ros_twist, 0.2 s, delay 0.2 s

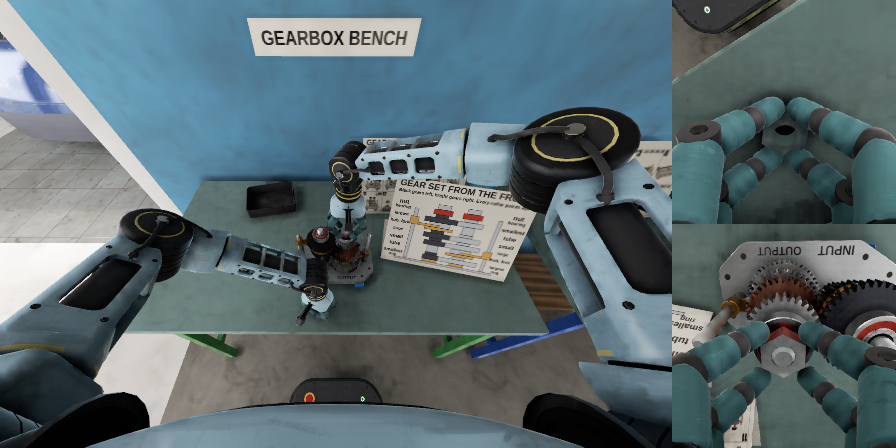R 504 -27 231, 0 0 -100, 1 100 0, 18, tips 19 -17 131, 19 17 131, -19 17 131, -19 -17 131. L 359 52 20, 0 0 -100, 50 87 0, 1, tips 19 10 129, 19 -8 131, -19 -8 130, -19 7 131. Base. Head 0 52. Camera 131 1 728, 62 0 -78, 0 -100 0

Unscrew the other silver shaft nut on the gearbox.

right_twist: {linear: {x: -0.002, y: -0.001, z: 0.001}, angular: {x: 0.00, y: 0.00, z: 0.00}}
right_gripper: {position: 0.008}
right_thumb: {thumb_x: 0.000, thumb_y: -0.016, thumb_z: 0.001}
right_index: {index_x: 0.000, index_y: -0.012, index_z: 0.000}
right_middle: {middle_x: 0.000, middle_y: -0.012, middle_z: 0.000}
right_ring: {ring_x: 0.000, ring_y: 0.012, ring_z: 0.000}
left_twist: {linear: {x: 0.000, y: 0.000, z: 0.000}, angular: {x: 0.00, y: 0.00, z: 0.00}}
left_gripper: {position: 0.007}
left_thumb: {thumb_x: 0.002, thumb_y: 0.024, thumb_z: 0.002}
left_index: {index_x: -0.002, index_y: -0.031, index_z: 0.005}
left_middle: {middle_x: -0.003, middle_y: -0.031, middle_z: 0.005}
left_ring: {ring_x: -0.003, ring_y: 0.036, ring_z: 0.008}
cmd_vel: {linear: {x: 0.000, y: 0.000}, angular: {z: 0.00}}
head: {pan: 0.00, tilt: 0.00}
